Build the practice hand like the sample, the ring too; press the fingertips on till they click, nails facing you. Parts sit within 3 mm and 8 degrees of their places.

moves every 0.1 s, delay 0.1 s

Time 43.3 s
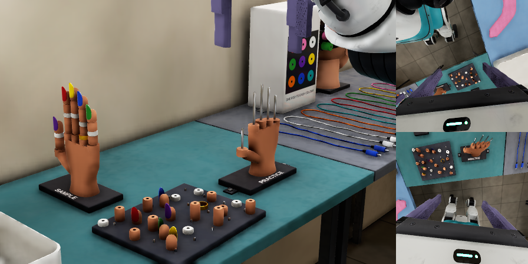C519 R557554514500600500585500553128e625499544 L524541462500600500415500447128e504486391

hold
B500500495
B500500482
B500500464
R501500501 B500500449
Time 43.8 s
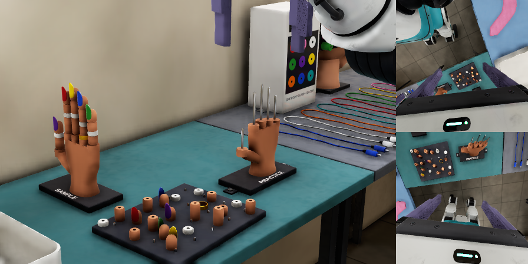C519 R560554516500600500587500550128e627499544 L525541465500600500413500450128e503486393

L501500502 B500500439
R501500501 B500500435
B500500436
B500500443
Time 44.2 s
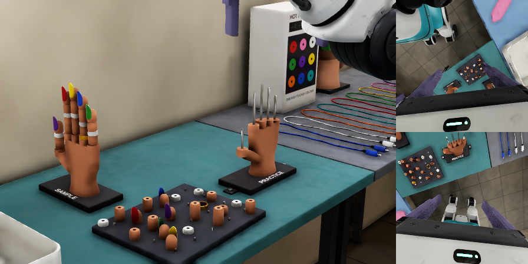C519 R575554526500600500594500533128e645499541 L531541482500600500406500467128e497485413

B500500456
R499500499 B500500472
L499500499
R498500499
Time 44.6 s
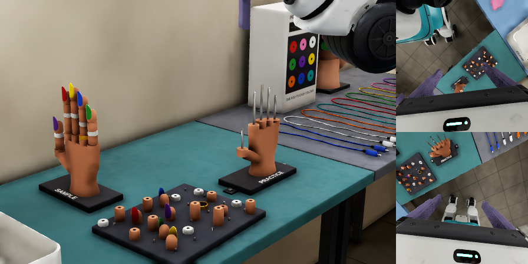C519 R585554530500600500598500522128e658499536 L537541491500600500402500478128e494485430

L499500499
hold
hold
hold
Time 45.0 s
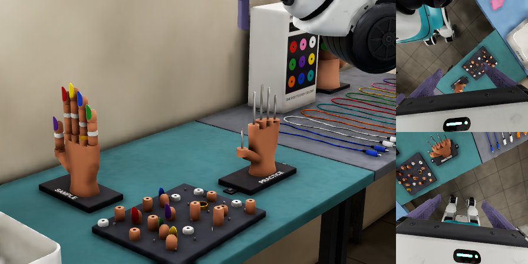C519 R584554530500600500598500522128e658499535 L536541491500600500402500478128e494486430

hold
L495505503500495500500
L489510507500489500500
L482516511500479500500
L477521514500470500500
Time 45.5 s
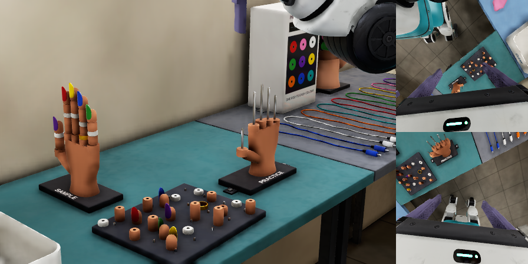C519 R584554530500600500598500522128e658499535 L534543492500600500405500470128e493486430

L476522514500465500500
L477520513500464500500
L479518513500464501500
L481517512500464501500
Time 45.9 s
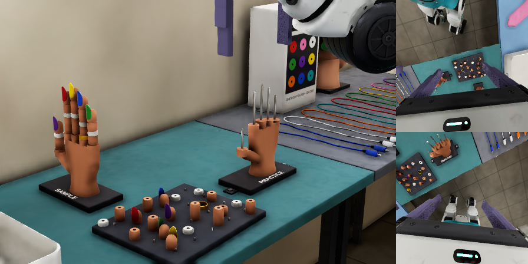C519 R584554530500600500598500522128e658499535 L524552498501600499430500428128e492488431

L482517512501464501500
L482516511501464501500
L482516511501464500500
L482516512500464500500e506491508
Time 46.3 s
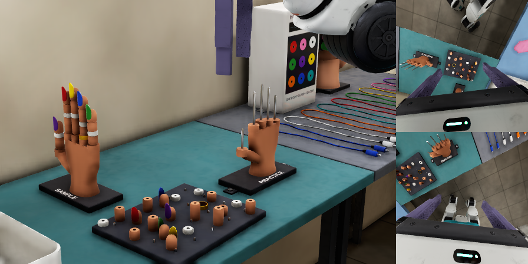C519 R584554530500600500598500522128e658499535 L515560504500600500485500401128e493485433

L481517512500464500500e508489510
L481517512500464501500e506491511
L480518512501464501500e504494513
L479519513501464500500e499501513
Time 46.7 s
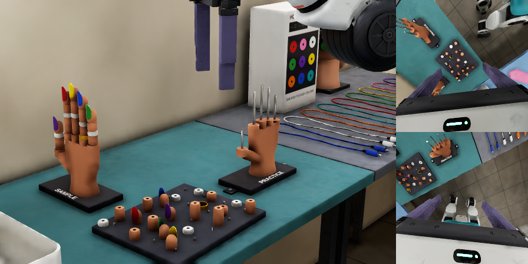C519 R584554530500600500598500522128e658499535 L508567509500600499532499405128e496482437

L477521514500464500500e494507515
L476522514500467500500e495506518
L480518512500476501500e498503515
L486512509501485501500e499502511
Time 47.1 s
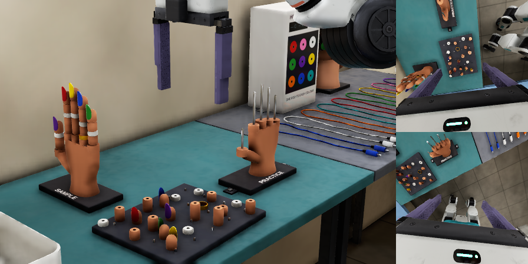C519 R584554530500600500598500522128e658499535 L498576515501600499576499435128e494484444

L493505505501493501500
L498501501
L500500500500500500500
L501500500
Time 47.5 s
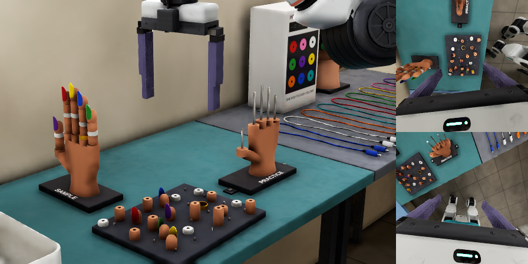C519 R584554530500600500598500522128e658499535 L494579517500600500584500446128e494484447

L500501500500500500460
L498506500500501500460
L496513501500501500460
L491524503
